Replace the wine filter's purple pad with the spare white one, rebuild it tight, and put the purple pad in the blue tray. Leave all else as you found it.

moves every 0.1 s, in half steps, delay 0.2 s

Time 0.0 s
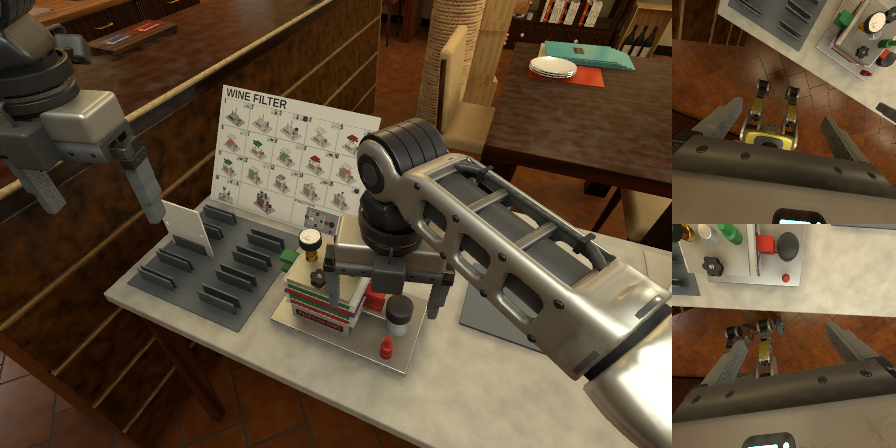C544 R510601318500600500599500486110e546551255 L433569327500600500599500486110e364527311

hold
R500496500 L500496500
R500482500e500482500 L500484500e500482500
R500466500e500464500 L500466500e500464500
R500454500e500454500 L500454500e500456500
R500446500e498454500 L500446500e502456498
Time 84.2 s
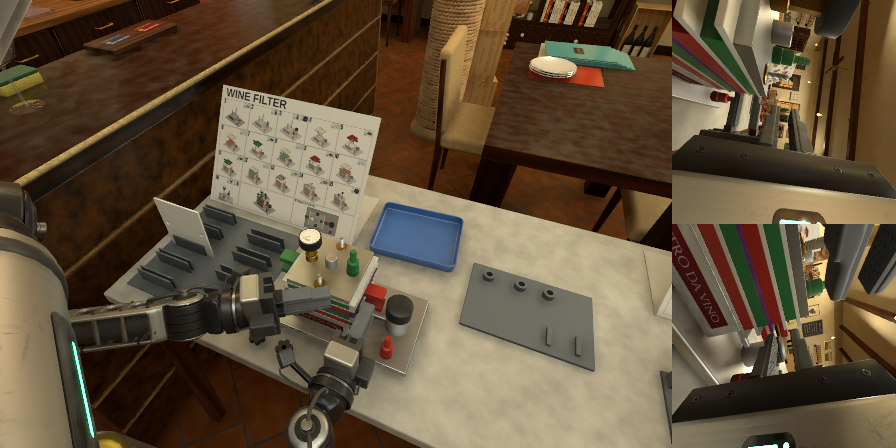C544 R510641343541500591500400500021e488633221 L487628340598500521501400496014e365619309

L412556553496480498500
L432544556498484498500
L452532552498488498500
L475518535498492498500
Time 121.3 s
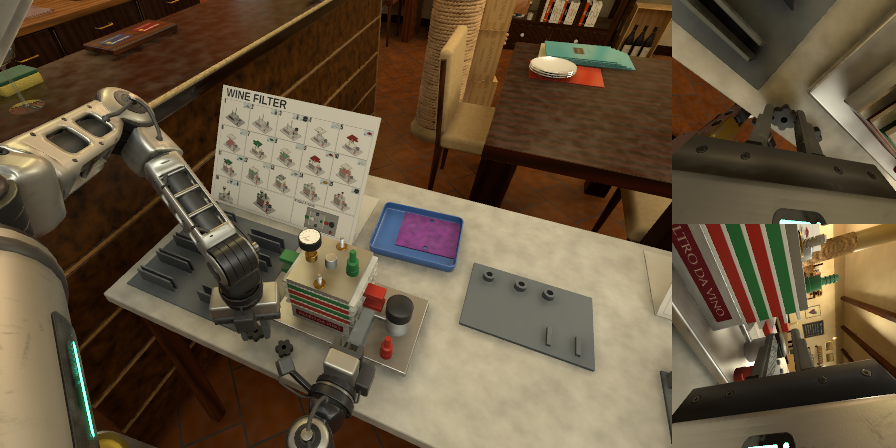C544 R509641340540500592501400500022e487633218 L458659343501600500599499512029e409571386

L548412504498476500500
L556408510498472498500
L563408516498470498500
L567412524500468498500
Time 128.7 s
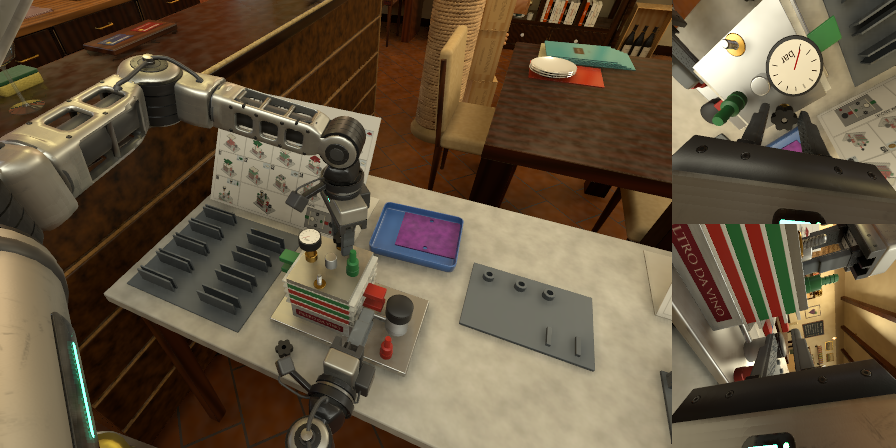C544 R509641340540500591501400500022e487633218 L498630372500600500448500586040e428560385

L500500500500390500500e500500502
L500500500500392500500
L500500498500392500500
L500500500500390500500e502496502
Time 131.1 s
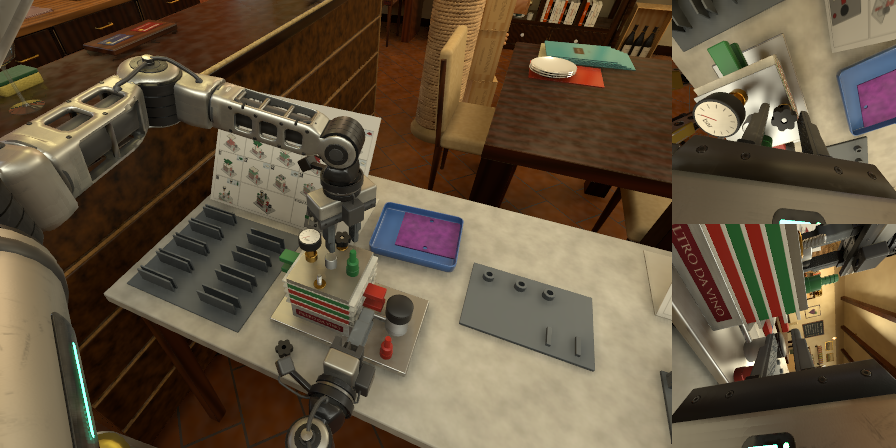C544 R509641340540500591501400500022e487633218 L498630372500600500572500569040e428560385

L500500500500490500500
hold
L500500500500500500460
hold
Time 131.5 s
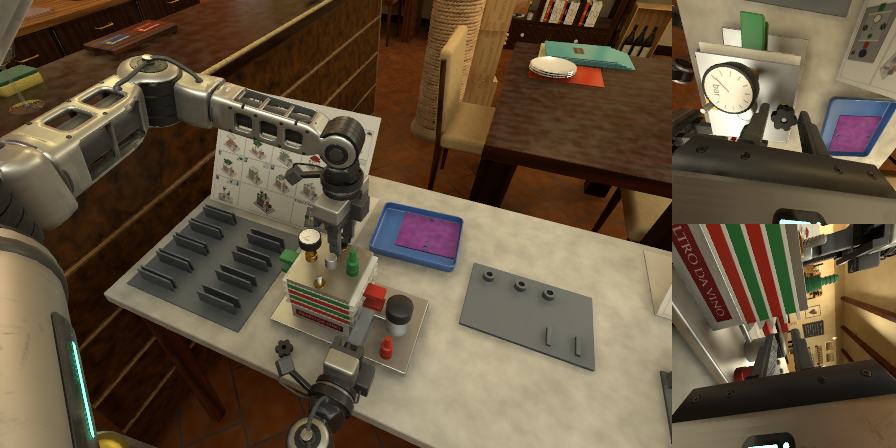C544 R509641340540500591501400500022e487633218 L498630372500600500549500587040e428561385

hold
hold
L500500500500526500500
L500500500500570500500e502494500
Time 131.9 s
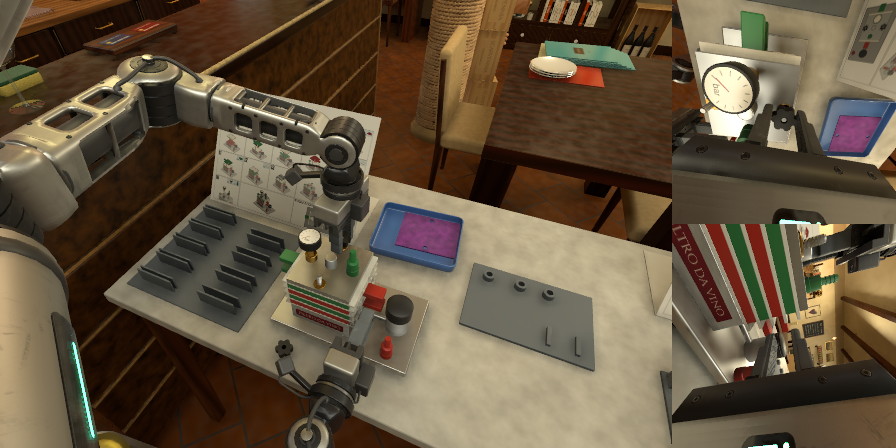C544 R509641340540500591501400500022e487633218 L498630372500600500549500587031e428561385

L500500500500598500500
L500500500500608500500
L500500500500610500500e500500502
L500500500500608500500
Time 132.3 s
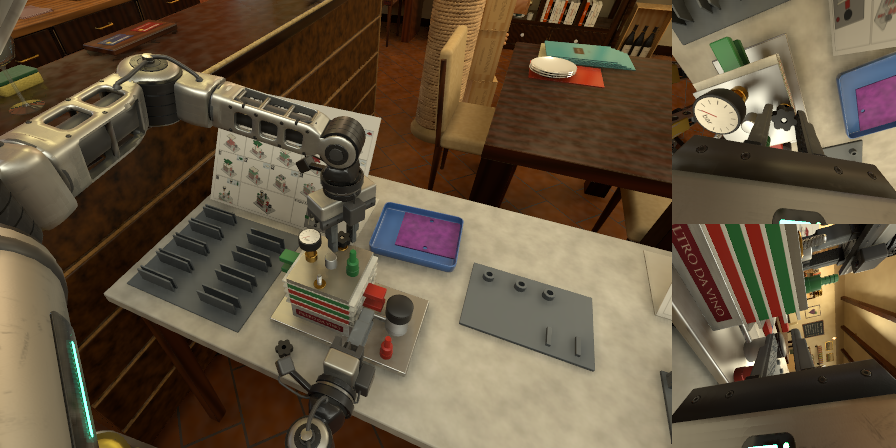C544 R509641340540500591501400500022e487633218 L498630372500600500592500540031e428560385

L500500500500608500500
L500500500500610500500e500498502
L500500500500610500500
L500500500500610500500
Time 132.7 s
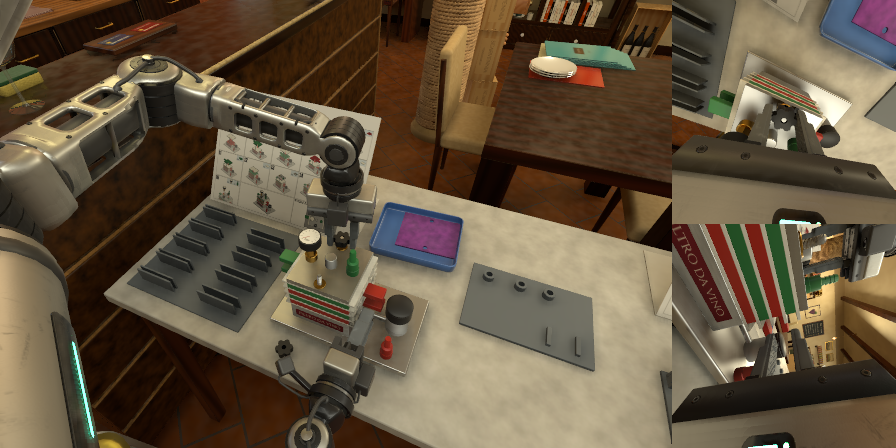C544 R509641340540500591501400500022e487633218 L498630372500600500592500460031e428560385

L500500500500610500500e500498500
L500500500500610500500
L500500500500608500500
L500500500500608500500e500498502
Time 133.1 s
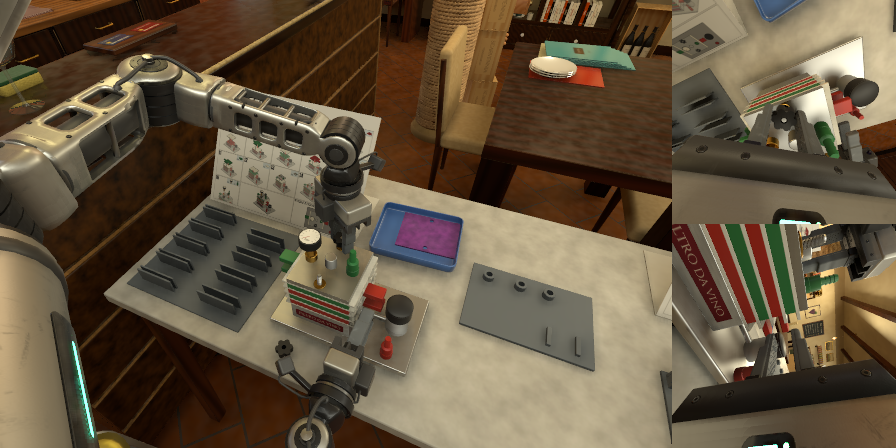C544 R509641340540500591501400500022e487633218 L498630372500600500533500405031e429560385

L500500500500610500500
L500500500500610500500
L500500500500610500500e500498500
L500500498500610500500
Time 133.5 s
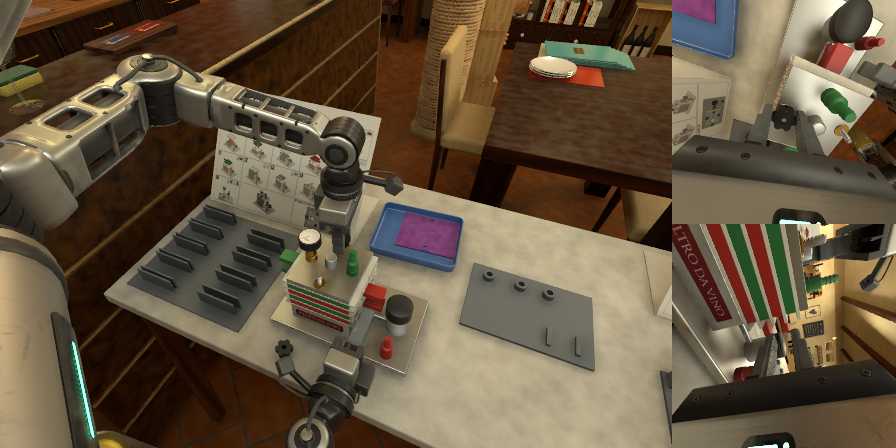C544 R509641340540500591501400500022e487633218 L498630372500600500453500412031e428561385

L500500498500610500500
L500500498500608500500e500498502
L500500498500608500500
L500500498500610500500
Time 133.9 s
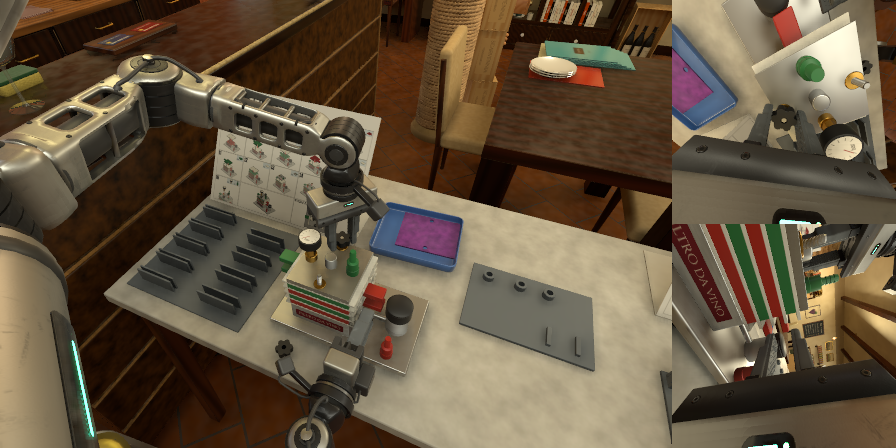C544 R509641340540500591501400500022e487633218 L498630372500600500403500474031e429560385

L500500498500610500500e500498502
L500500498500610500500
L500500498500610500500
L500500498500610500500
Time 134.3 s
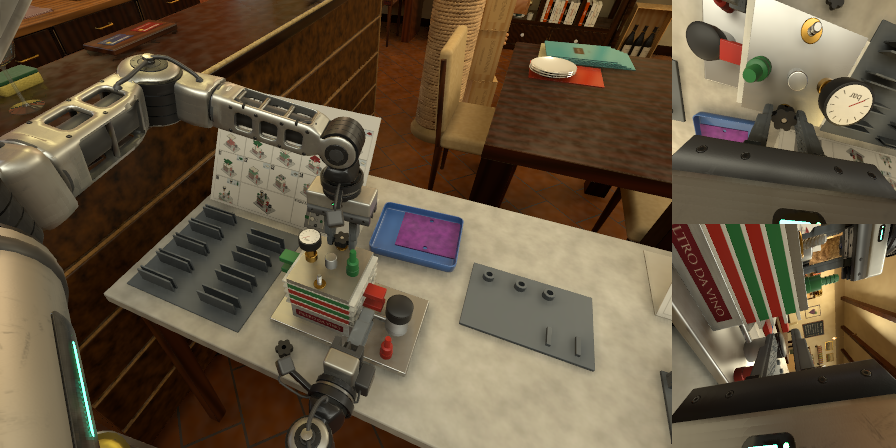C544 R509641340540500591501400500022e487633218 L498630372500600500415500553031e429560385

L500500498500610500500e500496502
L500500498500610500500
L500500498500584500500
L500500500500540500500
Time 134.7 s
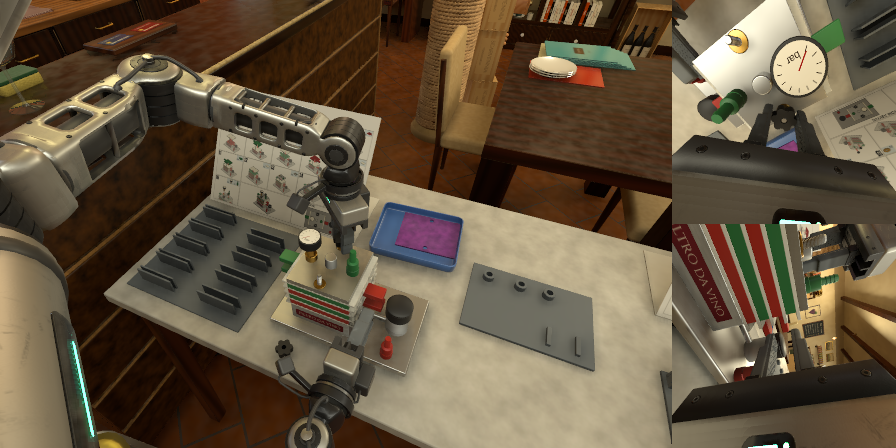C544 R509641340540500591501400500022e487633218 L498630372500600500482500598031e429560385

hold
hold
L500500500500500500510
L500500500500500500509
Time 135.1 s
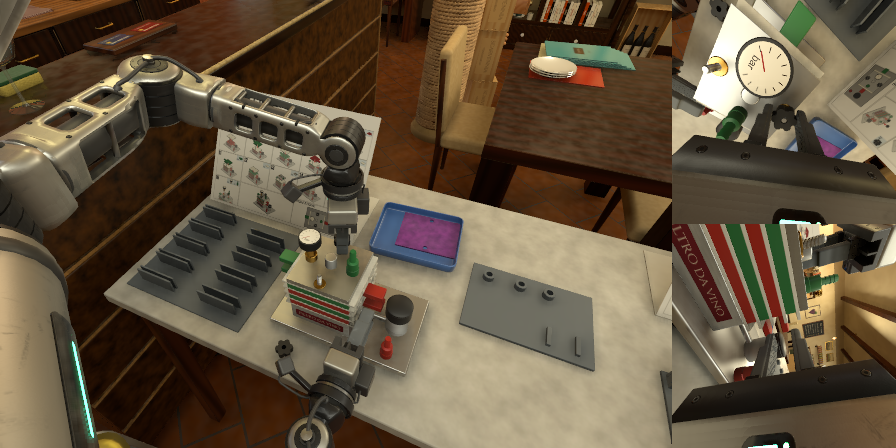C544 R509641340540500591501400500022e487633218 L498630372500600500499500600031e428560385

L500500500500492500500
L500500500500454500500
L500500500500414500500e500496502
L500500500500396500500
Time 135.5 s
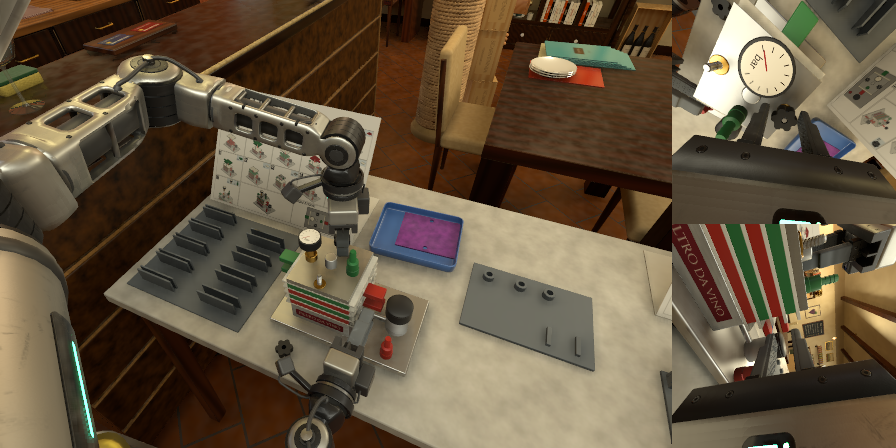C544 R509641340540500591501400500022e487633218 L498630372500600500485500599040e428561385

L500500500500392500500
L500502500500390500500e500498502
L500500500500390500500
L500498500500390500500
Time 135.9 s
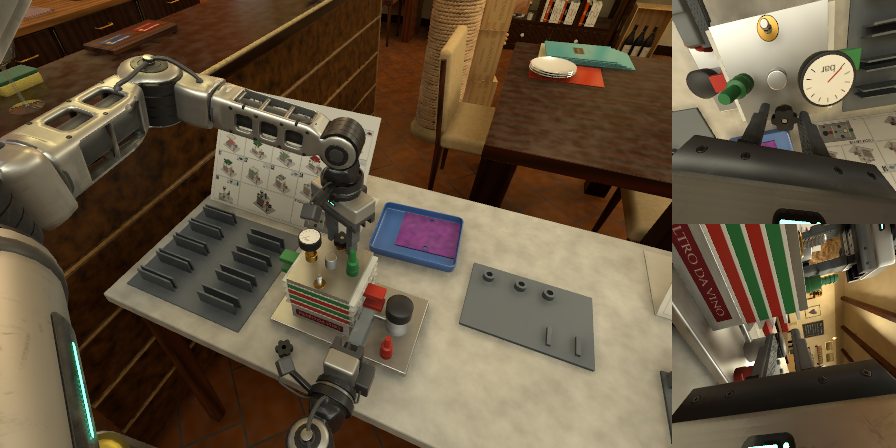C544 R509641340540500591501400500022e487633218 L498630372500600500418500558040e429560385

L500500500500390500500e500498500
L500502500500392500500
L500500500500392500500
L500500500498390500500e500500502
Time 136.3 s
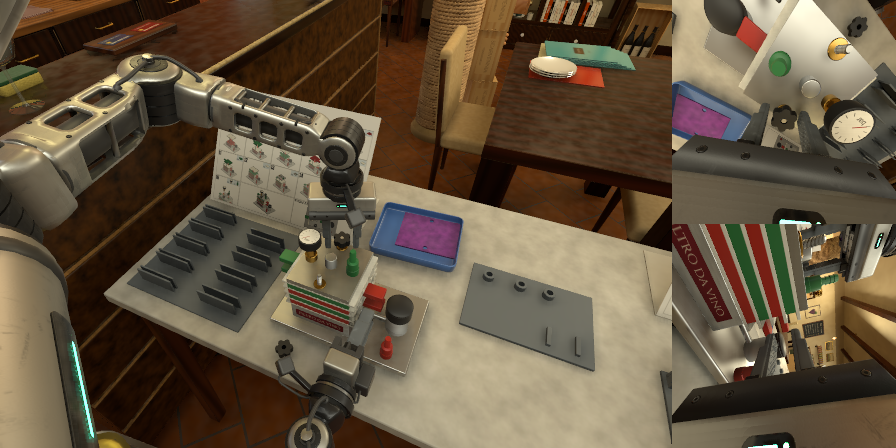C544 R509641340540500591501400500022e487633218 L498630372500600500402500480040e429560385

L500500500498390500500
L500500500500392500500
L500500500500392502500e502498500
L500500500500390500500
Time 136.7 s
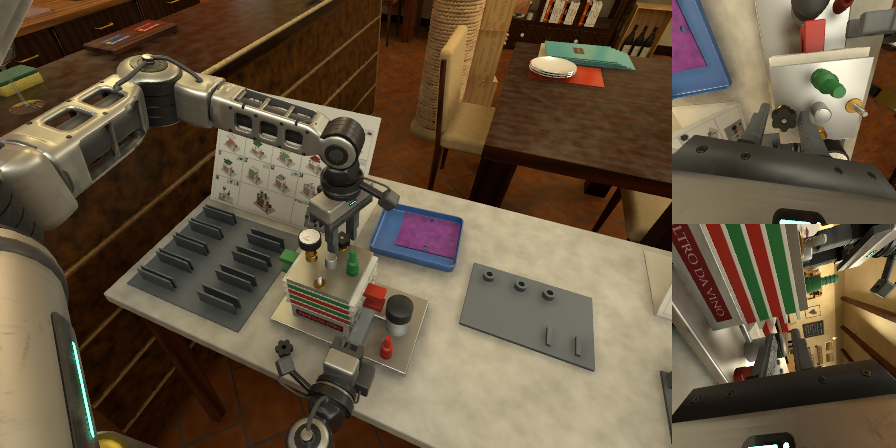C544 R509641340540500591501400500022e487633218 L498630372500600500448500414040e428561385

L500500500500390500500
L498500500500390500500e500498502
L500500500500390500500
L502500498500392500500
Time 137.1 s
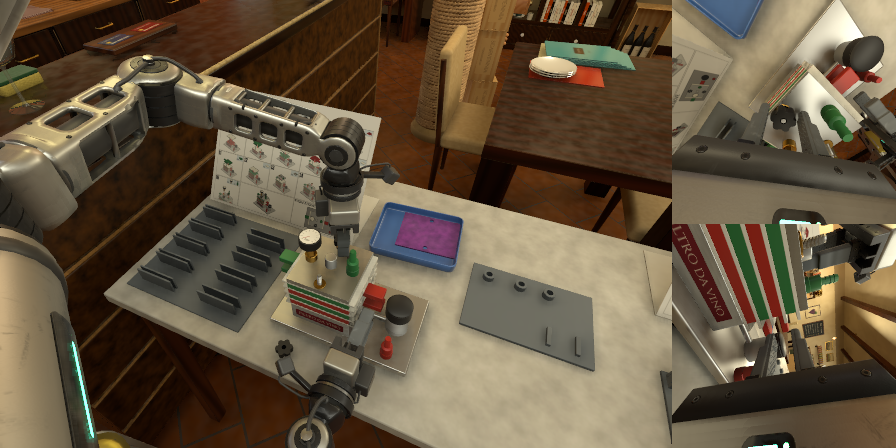C544 R509641340540500591501400500022e487633218 L498630372500600500528500404040e428560385

L500500500500392500500e502498500
L500500502500390500500
L500500500498390500500
L500500500498392500500e500500502
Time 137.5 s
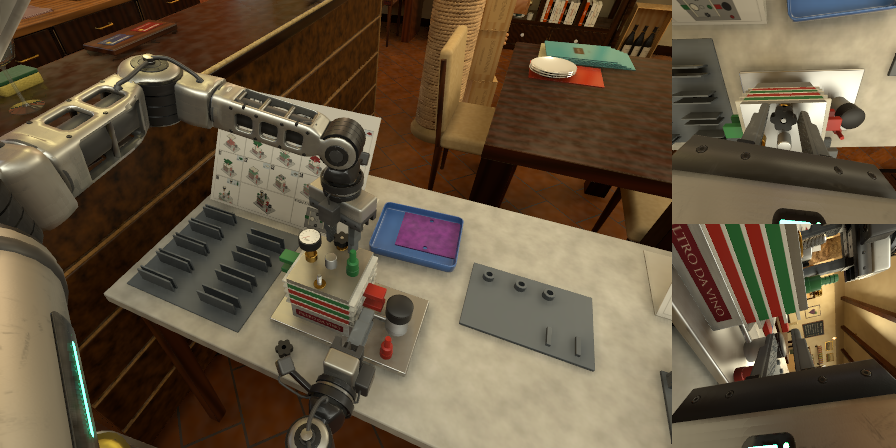C544 R509641340540500591501400500022e487633218 L498630372500600500589500455040e429560385

L500500500500392500500
L500500500500390500500
L498500500500390500500e500498500
L500500500500390500500
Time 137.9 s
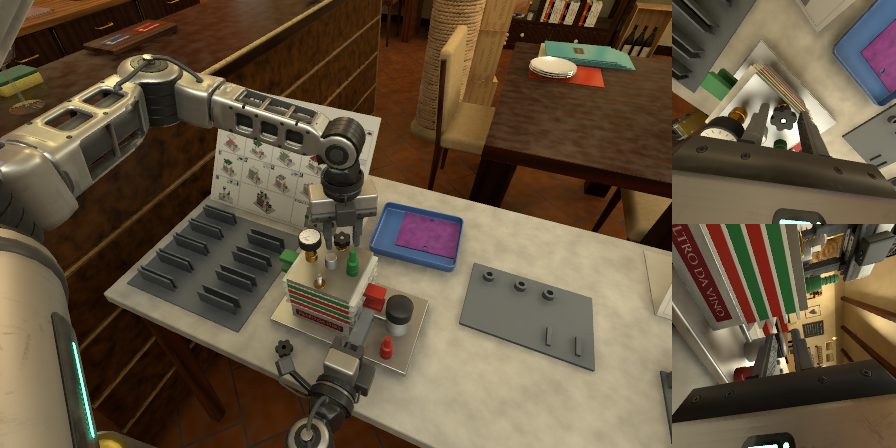C544 R509641340540500591501400500022e487633218 L498630372500600500594500535040e428561385

L502500498500400500500
L500500500500438500500
L500500500500478500500
L500500500500496500500
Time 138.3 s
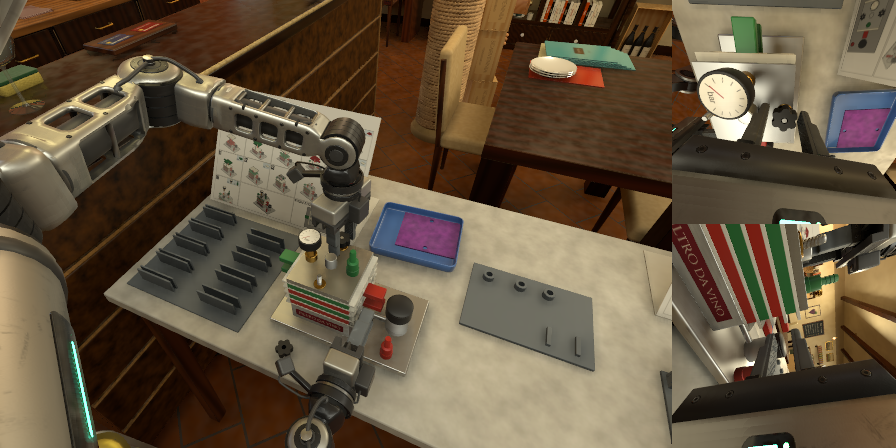C544 R509641340540500591501400500022e487633218 L498630372500600500551500586040e428561385

L500500500500500500460
hold
hold
hold
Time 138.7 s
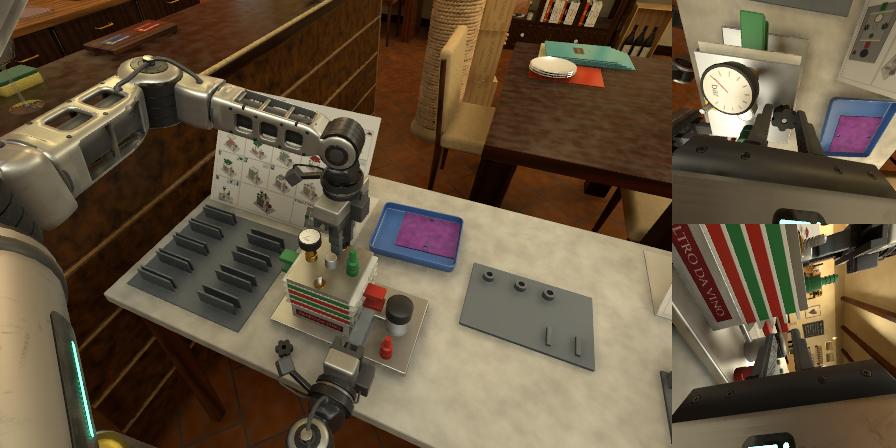C544 R509641340540500591501400500022e487633218 L498630372500600500549500587029e428561385

L500500500500508500500
L500500500500546500500e502494502
L500500500500586500500
L500500500500606500500
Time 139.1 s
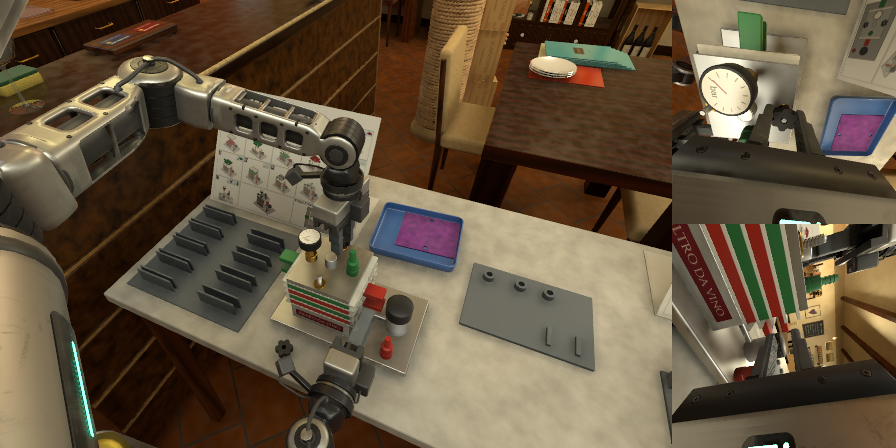C544 R509641340540500591501400500022e487633218 L498630372500600500562500579029e429560385

L500500500500608500500e500498500
L500500500500608500500
L500500500500610500500
L500500500500610498500e500498502
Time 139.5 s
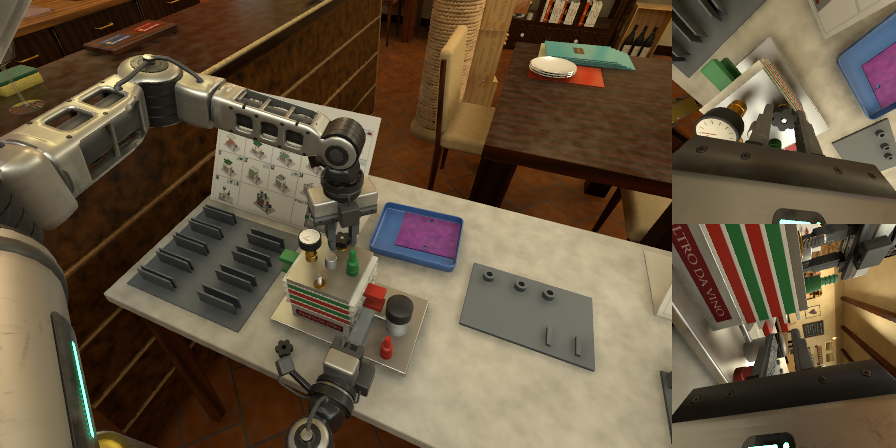C544 R509641340540500591501400500022e487633218 L498630372500600500599500511029e429560385

L500500500500610498500
L500500500500610498500
L500500500500610498500
L502500500500608498500e500496502
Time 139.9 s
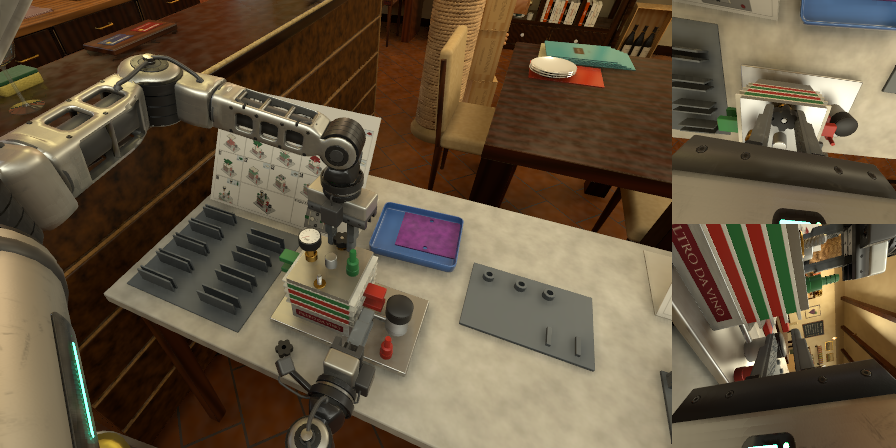C544 R509641340540500591501400500022e487633218 L498630372500600500575500434029e429561385

L502500500500608498500
L502500500500610500500
L502500500500610500500
R500500500 L502500500498610500500e500496502
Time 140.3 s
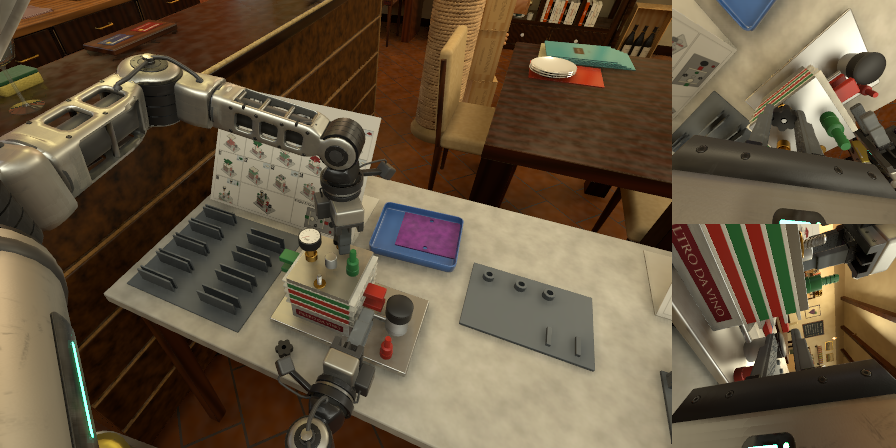C544 R509641340540500592501400500022e487633218 L498631372500600500503500400029e429560385

L502500500498610500500
L502500498498610500500
L502500498498608500500
L500500498498608500500e500496502
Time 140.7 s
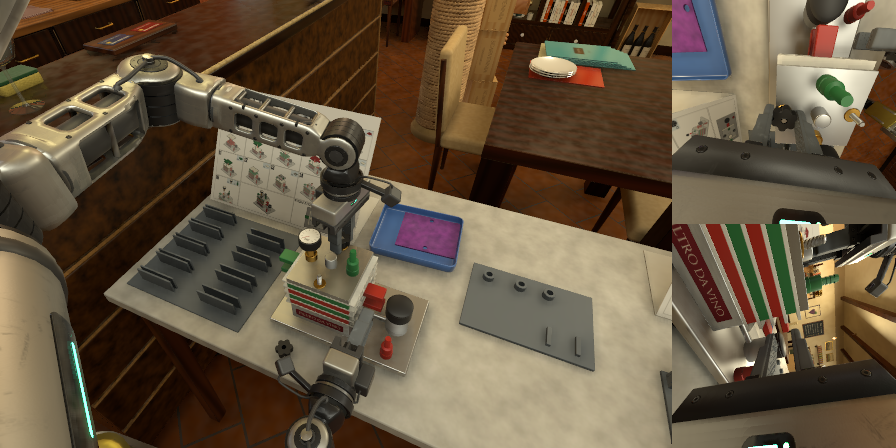C544 R509641340540500591501400500022e487633218 L498631372500600500428500430029e429561385

L500500498500610500500
L500500498500610500500
L500500498500610500500
L500500498500610500500e502496500
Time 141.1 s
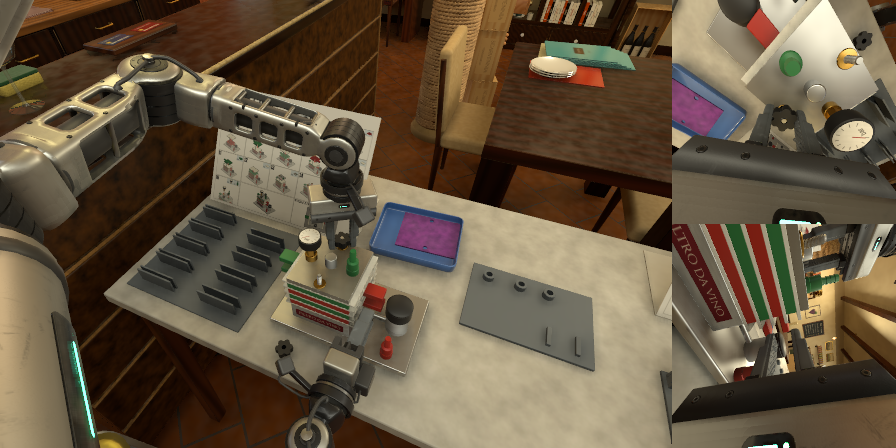C544 R509641340540500591501400500022e487633218 L498631372500600500400500505029e428560385

L500500498500610500500
L500500498500610500500
L500500498500610500500
L500500498500608500500e500498502
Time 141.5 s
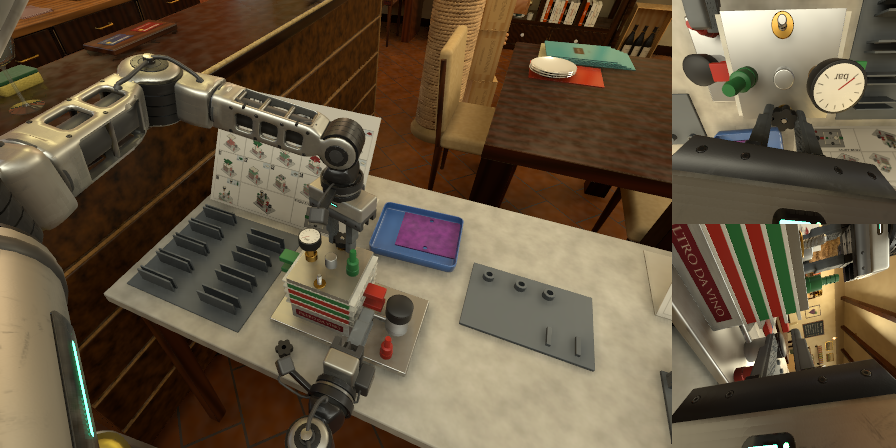C544 R509641340540500591501400500022e487633218 L498631372500600500436500577029e429560385

L500500498500602500500
L500500498500564500500
L500500500500522500500
hold
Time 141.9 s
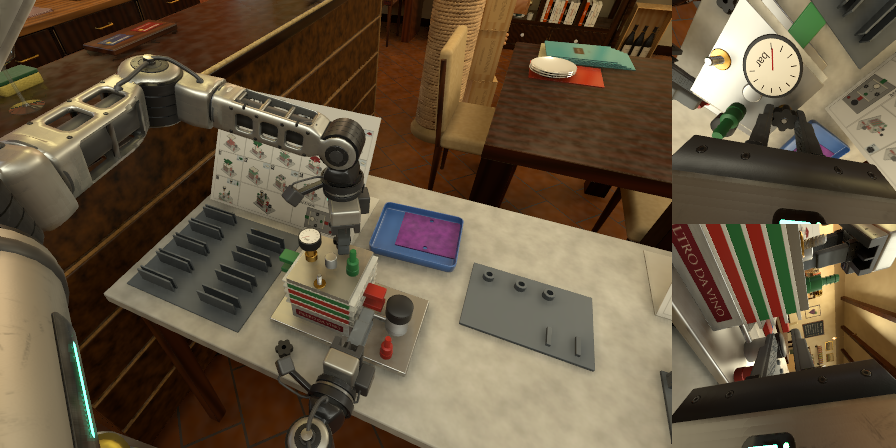C544 R509641340540500592501400500022e487633218 L498631372500600500498500600029e429561385

hold
L498500500500500500511
hold
L500500500
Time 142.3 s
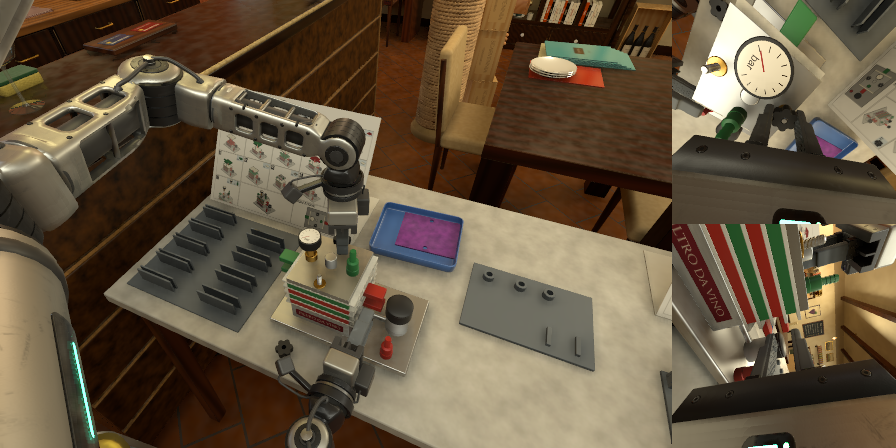C544 R509641340540500591501400500022e487633218 L498631372500600500500500600040e428561385

hold
L500500500500492500500
L500500500500454500500
L500500500500414500500e502496500
L500500500500396500500
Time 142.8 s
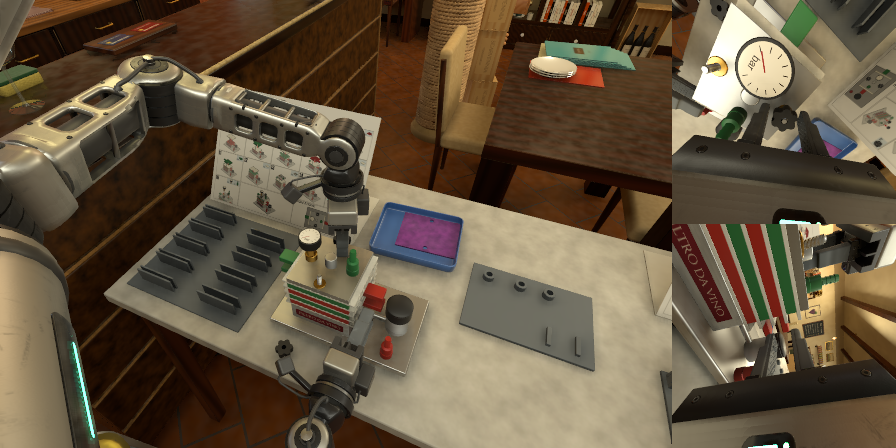C544 R509641340540500591501400500022e487633218 L498631372500600500493500600040e428561385

L500500500500392500500
L500500500500390500500e500498502
L500500500500390500500
L500500500500390500500
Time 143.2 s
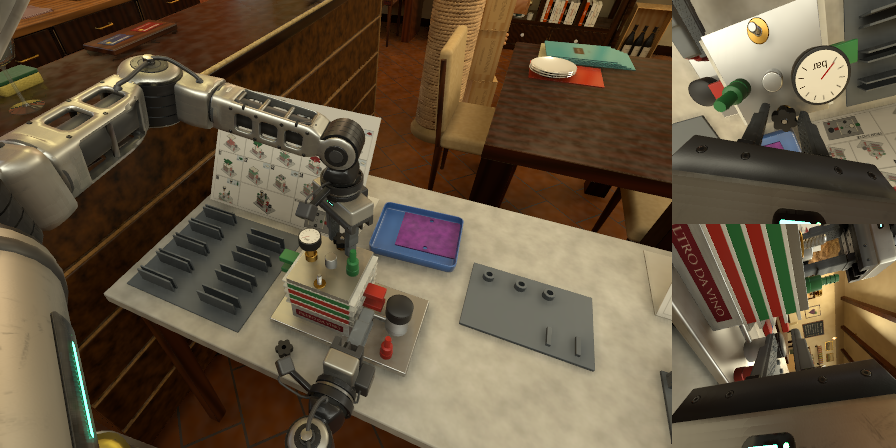C544 R509641340540500591501400500022e487633218 L498631372500600500425500566040e428560385

L500500500500390500500e502498500
L500500500500392500500
L500500500500392500500
L500500500498390500500e500500502
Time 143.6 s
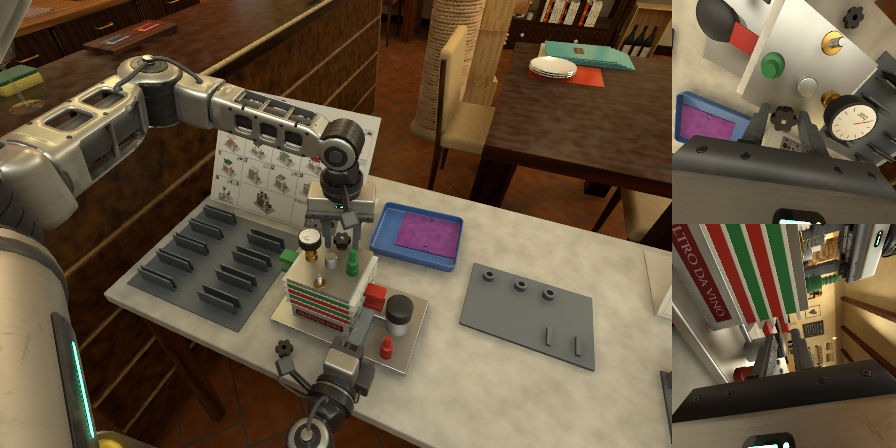C544 R509641340540500591501400500022e487633218 L498631372500600500401500489040e429560385

L500500500498390500500
L500500500500392500500
L500500500500392502500e502498500
L500500500500390502500
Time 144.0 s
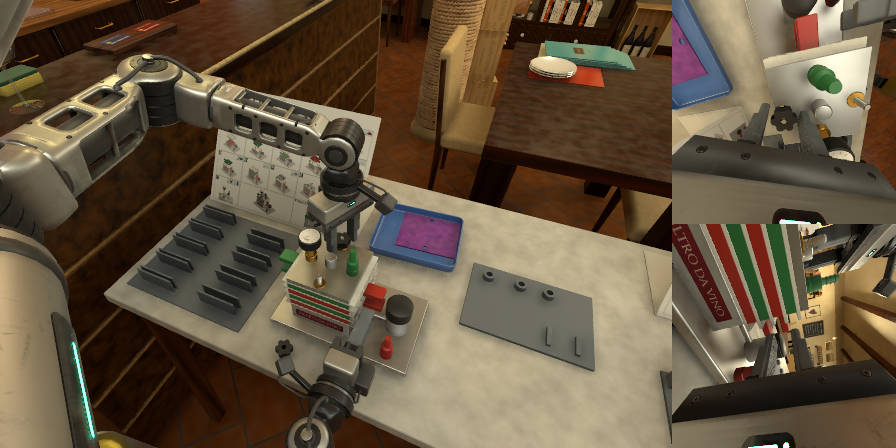C544 R509641340540500591501400500022e487633218 L498631372500600500440500420040e428561385

L500500500500390500500
L500500500500390500500e498498502
L500500500500390500500
L500500500500392500500
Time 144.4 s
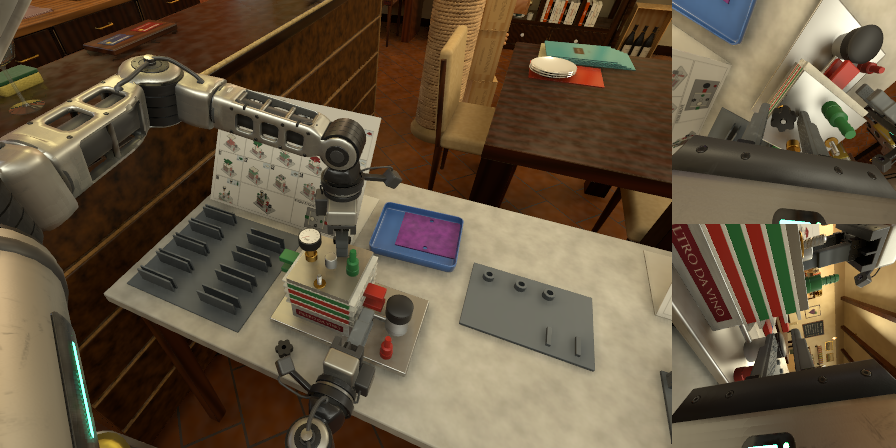C544 R509641340540500591501400500022e487633218 L498631372500600500518500402040e429560385

L500500500500392500500e498498502
L500500500500390500500
L500500500500390500500
L500500500500392500500e500498500
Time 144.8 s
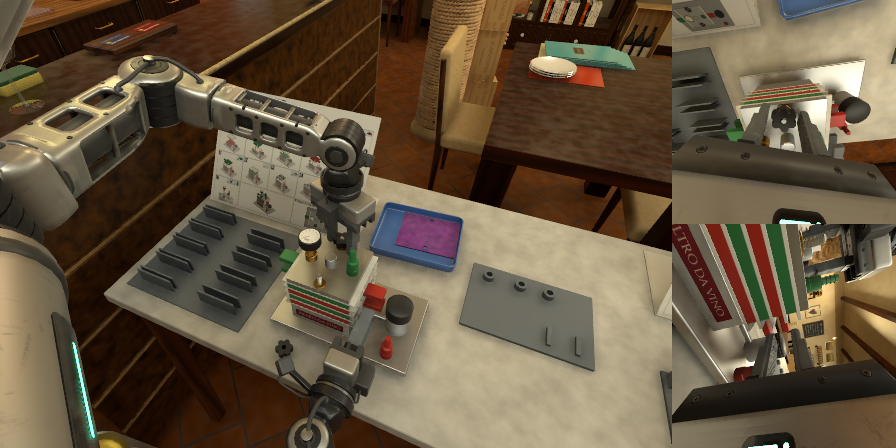C544 R509641340540500591501400500022e487633218 L498631372500600500584500446040e429560385

L500500500500392500500
L500500500500390500500
L500500500500390500500e498498502
L500500500500390500500
